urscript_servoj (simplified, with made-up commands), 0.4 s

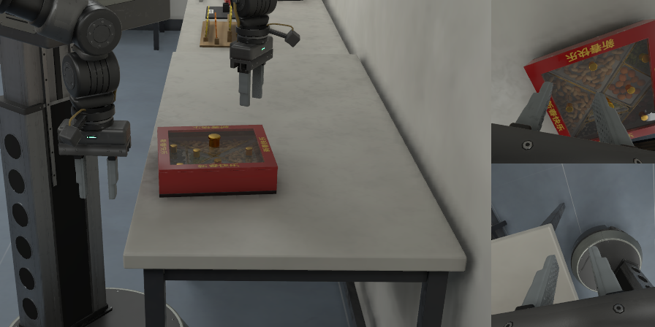R joints 103 47 -124 122 -64 -5 35, 426 -323 111, 0 0 -100, -81 -59 0, 38. L joints 102 19 -110 128 -70 -1 29, 397 136 156, 0 0 -100, 21 -98 0, 50. Torso joints 789. Base. Camera 1353 -1123 691, -56 73 -40, 79 62 2
right: servoj([1.7956, 0.8156, -2.1621, 2.1322, -1.1254, -0.0867, 0.6177])
right: rq_move(167)
left: servoj([1.7794, 0.3284, -1.9172, 2.2292, -1.2293, -0.0109, 0.5083])
left: rq_move(139)
set_torso([0.789])
set_base([0.000, 0.000, 0.0000])

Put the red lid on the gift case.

right: servoj([1.7971, 0.8152, -2.1617, 2.1319, -1.1266, -0.0850, 0.6179])
left: servoj([1.8709, 0.4533, -1.9970, 2.2333, -1.1790, 0.0397, 0.3735])
set_base([0.000, 0.000, -0.0001])
